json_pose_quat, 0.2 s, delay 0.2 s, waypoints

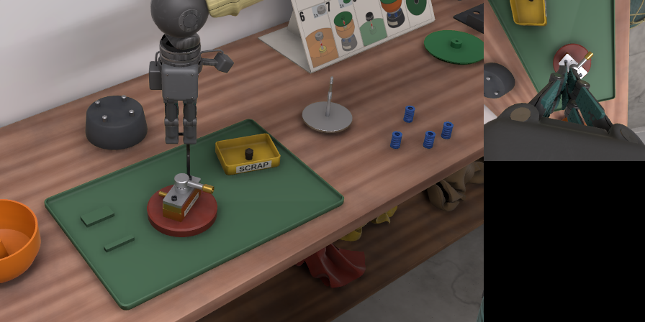R 742 76 166, 0 1 -100, -69 72 1, 4. Camera -2 807 957, 50 -59 -63, -75 -66 3
{"arm": {"position": [0.742, 0.076, 0.166], "rotation": [0.004, -0.372, 0.928, 0.006], "gripper": 0.004}}

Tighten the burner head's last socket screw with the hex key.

{"arm": {"position": [0.733, 0.080, 0.166], "rotation": [0.003, -0.727, 0.687, 0.007], "gripper": 0.000}}
